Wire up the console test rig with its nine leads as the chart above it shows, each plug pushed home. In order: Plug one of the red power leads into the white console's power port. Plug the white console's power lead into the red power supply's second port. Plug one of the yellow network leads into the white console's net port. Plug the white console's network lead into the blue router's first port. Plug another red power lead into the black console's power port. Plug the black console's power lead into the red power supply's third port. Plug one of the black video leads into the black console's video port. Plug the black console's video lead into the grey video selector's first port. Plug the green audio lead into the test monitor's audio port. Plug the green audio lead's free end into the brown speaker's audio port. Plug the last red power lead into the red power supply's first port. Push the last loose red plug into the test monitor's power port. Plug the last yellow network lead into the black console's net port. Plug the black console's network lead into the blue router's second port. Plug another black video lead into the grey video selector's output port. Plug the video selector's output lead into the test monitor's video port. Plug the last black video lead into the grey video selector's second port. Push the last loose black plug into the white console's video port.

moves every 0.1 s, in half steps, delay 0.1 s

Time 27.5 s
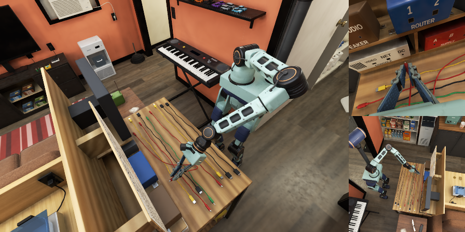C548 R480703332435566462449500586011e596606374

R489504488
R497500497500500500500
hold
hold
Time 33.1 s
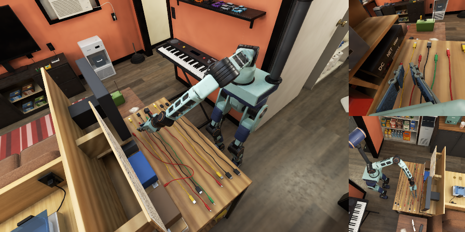C548 R426704413434564538549499587021e540600389

R455522486498508500500
R471516491500504500500
R486508495
R495502497
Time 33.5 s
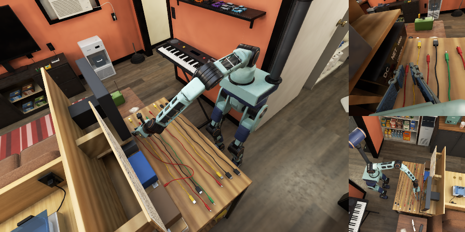C548 R417709411436565542555499584021e528607397

hold
hold
R494510500
R488522501
R490528502
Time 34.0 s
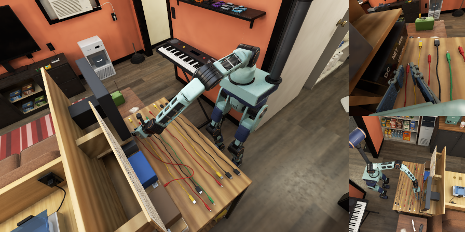C548 R416709410436564542554499584021e527609397

R496526501499498502500
R498520500
R500514500500500500500
R500508500
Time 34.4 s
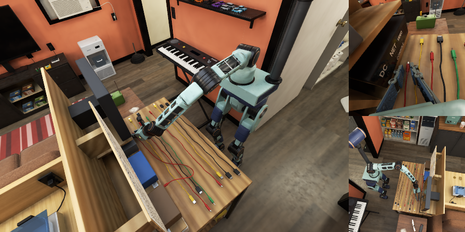C548 R415715411435564541553500585021e526614397

hold
hold
R500498500500500500479
hold
